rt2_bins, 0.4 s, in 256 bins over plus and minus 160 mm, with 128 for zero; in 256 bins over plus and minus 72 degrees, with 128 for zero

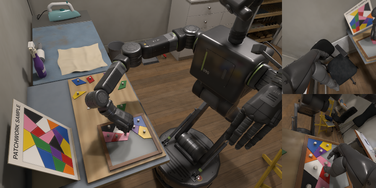R 523 -94 62, 0 0 -100, -72 70 0, 14, tips 15 25 124, 15 65 125, 7 44 69, -10 41 61, -21 40 55. L 390 282 396, 0 0 -100, -100 0 0, 96, tips 15 12 123, 21 -106 124, 4 -106 125, -13 -107 122, -28 -104 102. Camera 810 354 819, -45 -55 -71, -80 60 5

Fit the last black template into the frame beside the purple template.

0 118 54 133 128 127 99 215 128 130 128 128 128 128 128 128 130 128 129 129 128 128 129 128 128 128 128 128 128 0 128 128 128 128 128 128 128 128 128 128 128 128 128 128 128
